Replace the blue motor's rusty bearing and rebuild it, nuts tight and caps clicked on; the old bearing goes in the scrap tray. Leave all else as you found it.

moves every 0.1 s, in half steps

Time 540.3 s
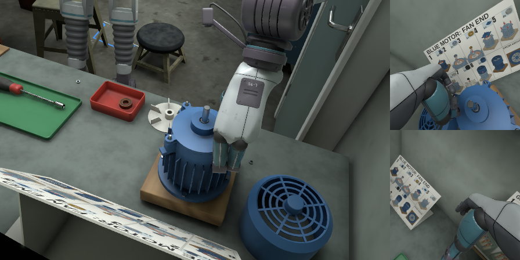C547 R408568360500600501496501400119t521486652i530630654m506630655e309550432 L529613339500600507518493598002t525458634i527425636m508445592e587528458

hold
hold
hold
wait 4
Lt500497500i501503500
Lt500495500i501505500
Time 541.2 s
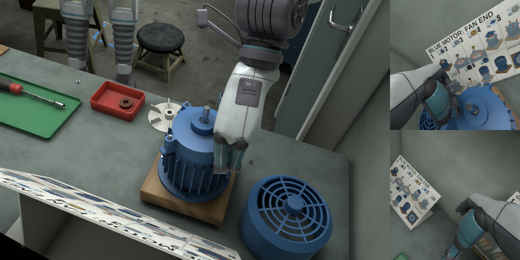C547 R408568360500600501496501400119t521486652i530630654m506630655e309550432 L529613339501600507515493599001t525457634i527426636m508445592e587528458

Li501505500
Lt499496500i500505500
Lt500501499i500501499
Lt500497498i500504497m500500499
L501502502t501494496i501507495m500500496
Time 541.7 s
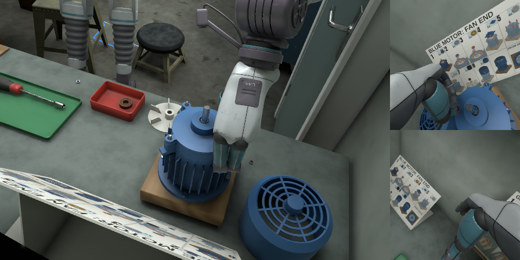C547 R408568360500600501496501400119t521486652i530630654m506630655e309550432 L529613339501600507515493599000t524454633i527429636m508445592e586528458

Lt501493496i502509495
Lm500500496
Lt501492496m500500496
L500500503500502500500m500500496
L498500501500508500500m500500496
